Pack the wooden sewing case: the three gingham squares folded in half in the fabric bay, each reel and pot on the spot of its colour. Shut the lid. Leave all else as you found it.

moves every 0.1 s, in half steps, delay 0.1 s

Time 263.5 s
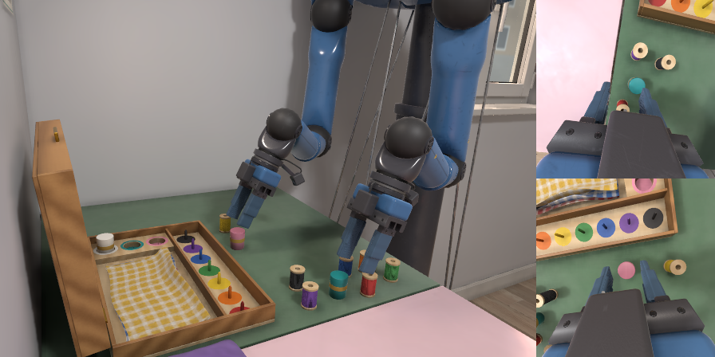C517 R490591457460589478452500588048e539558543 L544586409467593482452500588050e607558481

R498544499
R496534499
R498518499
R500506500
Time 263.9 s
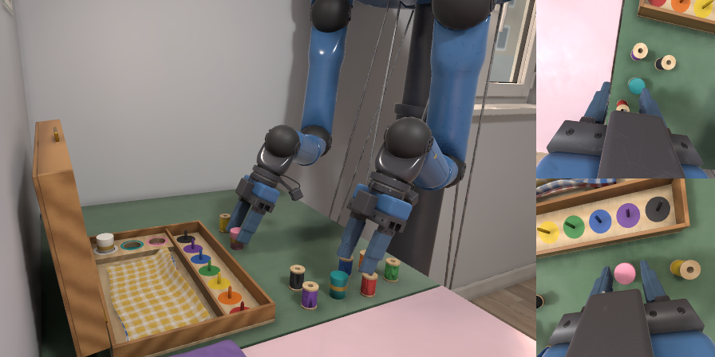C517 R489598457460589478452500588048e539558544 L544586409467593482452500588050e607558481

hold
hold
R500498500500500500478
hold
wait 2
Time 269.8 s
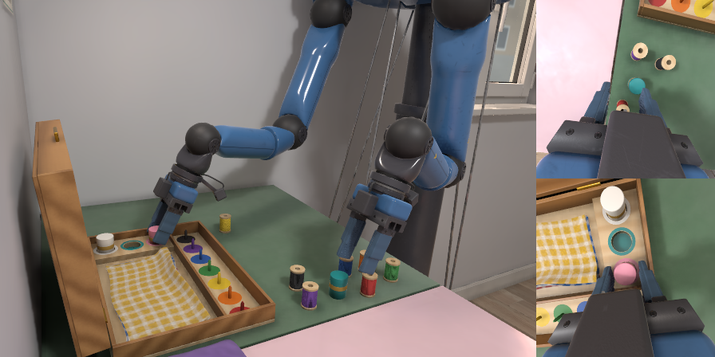C517 R446597450460589478452500588043e519549527 L544586409467593482452500588050e607558481

hold
R501492502
R503482503
R509474505
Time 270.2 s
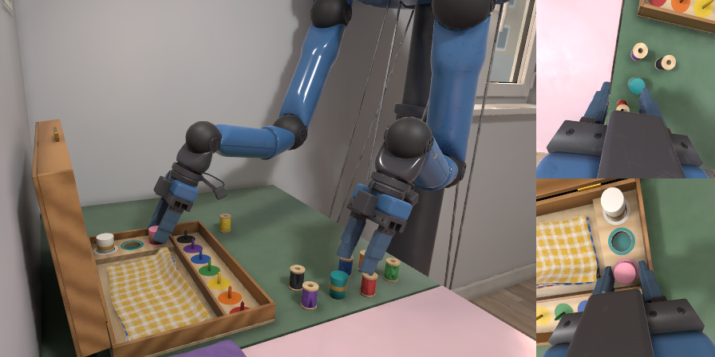C517 R447595451460589478452500588043e519550527 L544586409467593482452500588050e607558481

R514466508
R517464513
R518468516
R517476515
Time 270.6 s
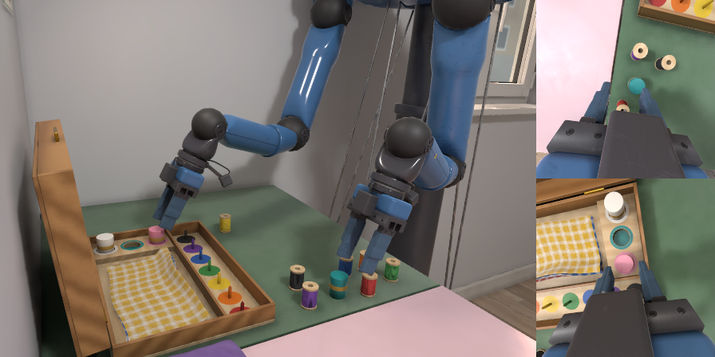C517 R450588453460589478452500588043e521551529 L544586409467593482452500588050e607558481

R515484514
R510490509
hold
hold
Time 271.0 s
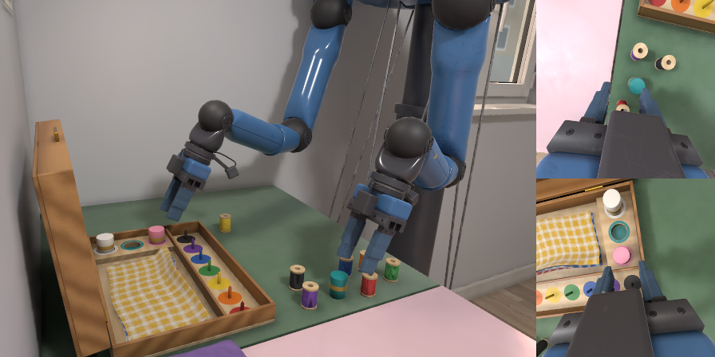C517 R452586455460589478452500588043e522552531 L544586409467593482452500588050e607558481

hold
R509496511
R521494522
R533496532
R542496537
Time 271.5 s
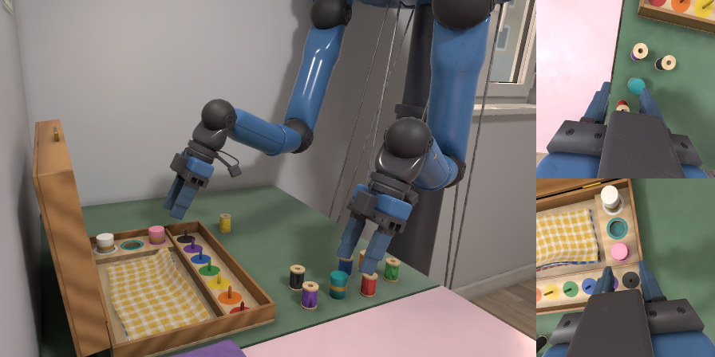C517 R455585459460589478452500588043e526554535 L544586409467593482452500588050e607558481

R547496540
R549498541
R554502544
R558506545
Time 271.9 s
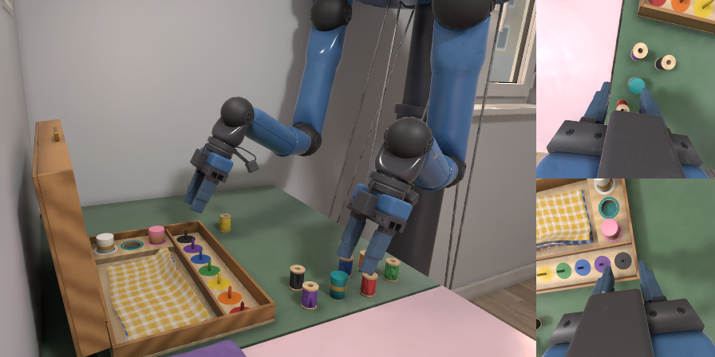C517 R466584468460589478452501588043e534558544 L544586409467593482452500588050e607558481

R560510544
R559516541
R543522531
R522528517
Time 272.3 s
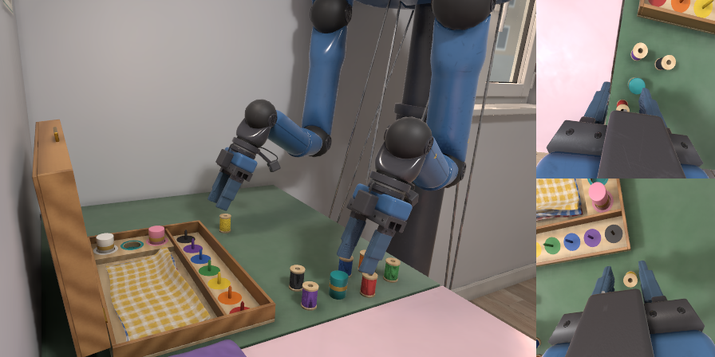C517 R479587477460589478452500588043e542560556 L544585409467593482452500588050e607558481

R507538504
R500546500
R496542499
R496530499
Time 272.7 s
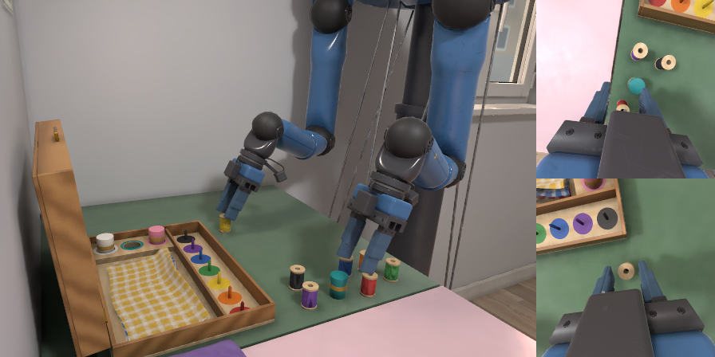C517 R480596478460589478452500588043e544560558 L544586409467593482452500588050e607558481

R498516499
hold
hold
hold
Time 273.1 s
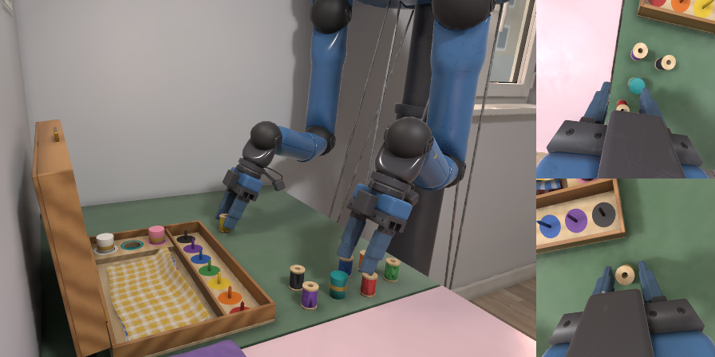C517 R480599478460589478452500588043e544560559 L544586409467593482452500588050e607558481

R500500500502500501478
hold
hold
hold
hold
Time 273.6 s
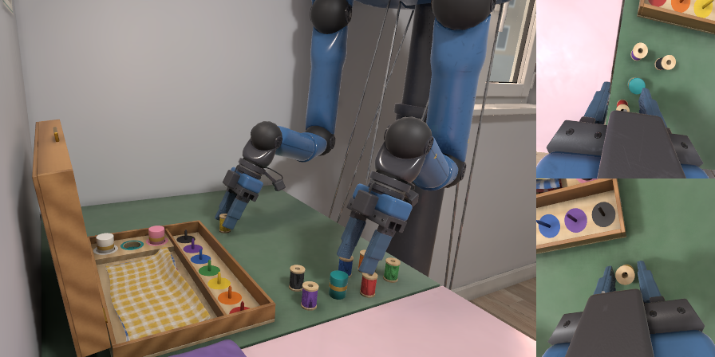C517 R480599478460589479452499588032e543560558 L544586409467593482452500588050e607558481

hold
hold
R500498500500500500494
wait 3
R501482498
R501462496
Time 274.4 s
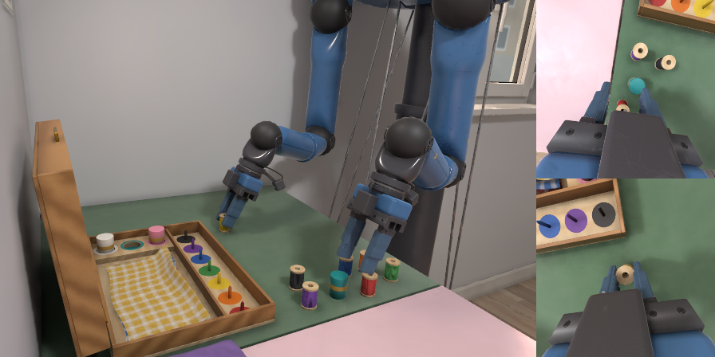C517 R480598478460589479452499588026e543560558 L544586409467593482452500588050e607558481

R502454492
R504458487
R504466472
R504476457
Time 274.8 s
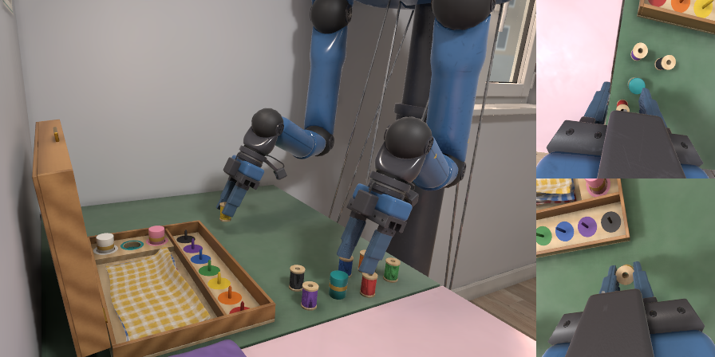C517 R480589475460589479452500588026e541560554 L544586409467593482452500588050e607558481

R507484440
R508488427
R506490421
R507492417498500499500
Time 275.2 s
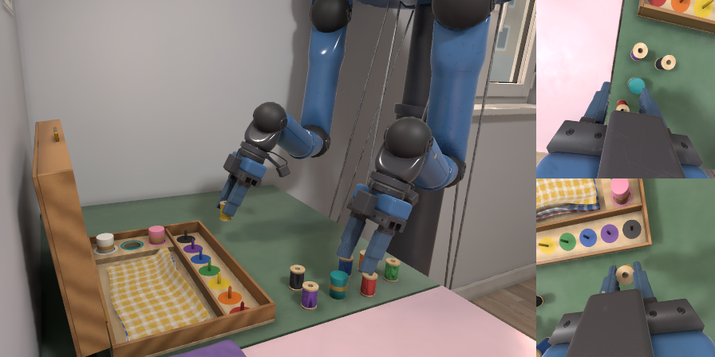C517 R482586461460589479452499588026e536557541 L544586409467593482452500588050e607558481

R506494419
R505496423
R505498424
R503500422
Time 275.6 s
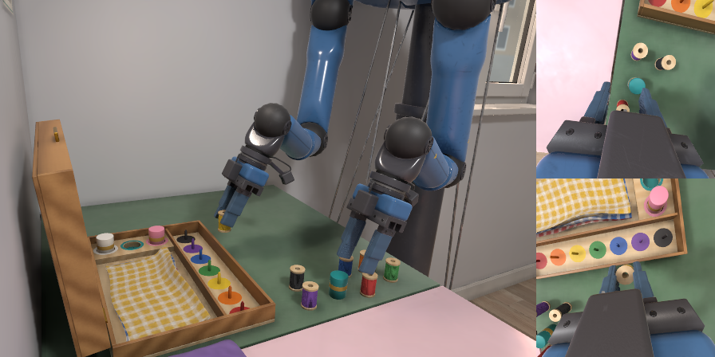C517 R483585444460589479452500588026e533553527 L544586409467593482452500588050e607558481

R503500422
R503500422
R502502428
R501504438
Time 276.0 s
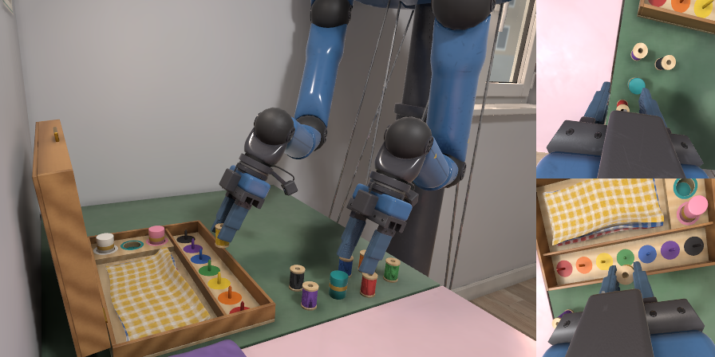C517 R483585426460589479452500588026e530545512 L544586409467593482452500588050e607558481

R501510452
R501514467
R500520479
R499522489
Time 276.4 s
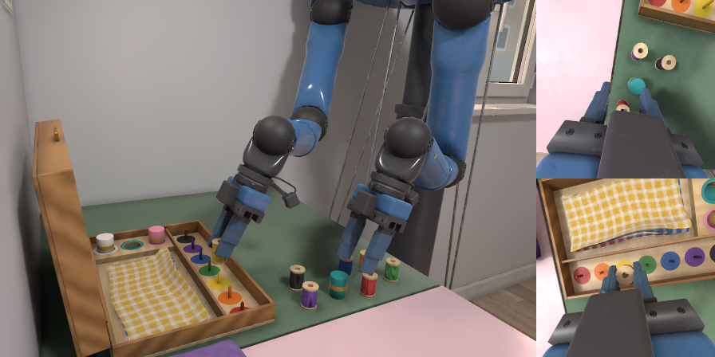C517 R484588416460589478452500588026e529540506 L544586409467593482452500588050e607558481

R501514496
R501504498
hold
hold
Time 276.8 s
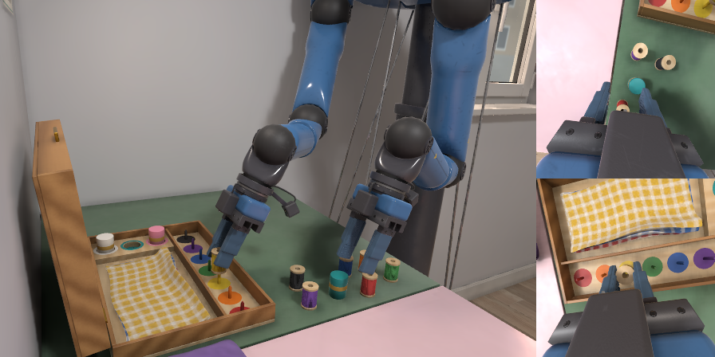C517 R484591415460589478452500588026e529540505 L544586409467593482452500588050e607558481

hold
R501502502
R501504502
R501508502
R499510502
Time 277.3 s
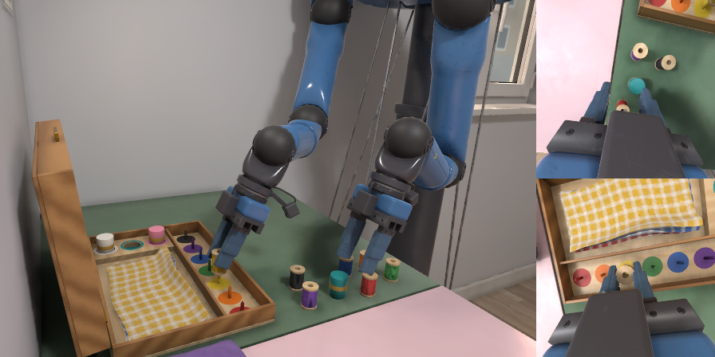C517 R484592416460589478452500588026e529540505 L544586409467593482452500588050e607558481

R500510500
R500508500
R500508500
R500508500
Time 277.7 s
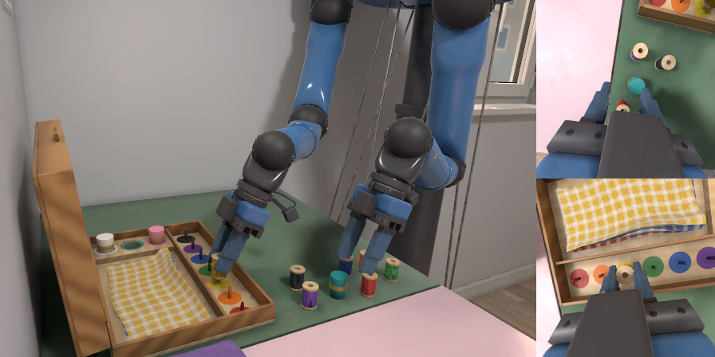C517 R484594416460589478452500588026e529540505 L544586409467593482452500588050e607558481

R500508500
R500508500
R500508500
R500508500
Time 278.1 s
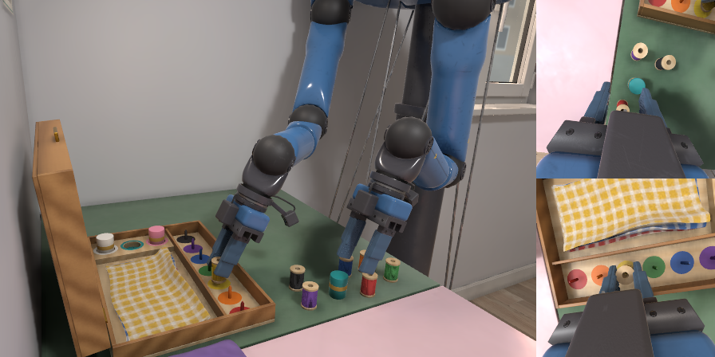C517 R484596416460589478452500588026e529540505 L544586409467593482452500588050e607558481

R500510500
R502508501
R502504501
hold
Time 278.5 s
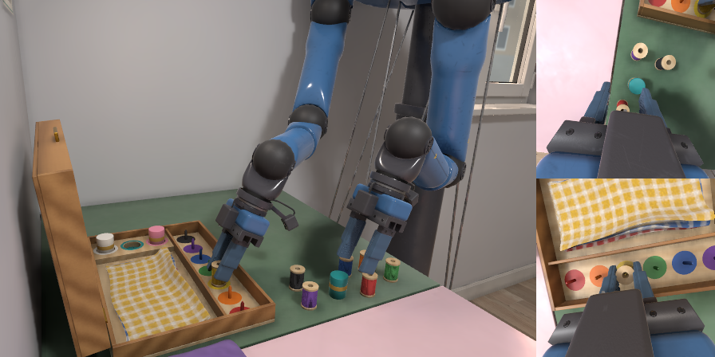C517 R484598416460589478452500588026e529540505 L544586409467593482452500588050e607558481

hold
R500502500501500498512
hold
hold
hold
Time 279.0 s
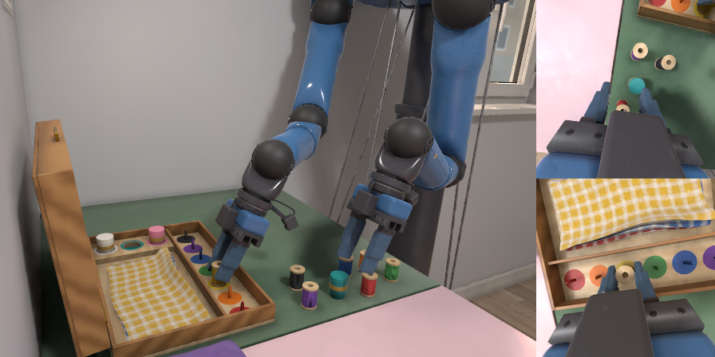C517 R484598416461589478452500588038e529540505 L544586409467593482452500588050e607558481

hold
hold
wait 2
R502492501
R503482503
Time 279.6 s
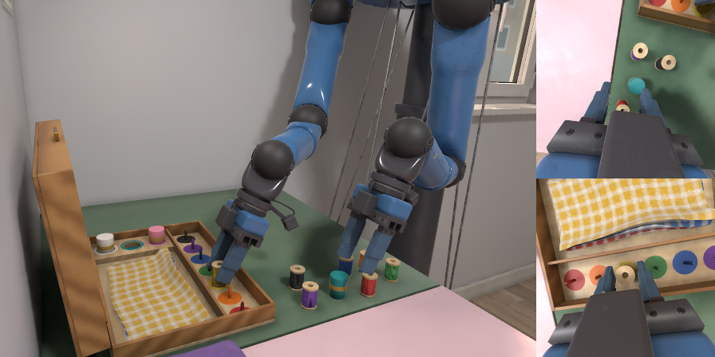C517 R484597416461589478452500588038e529540505 L544586409467593482452500588050e607558481

R509472507
R512464510
R515462513
R516464517
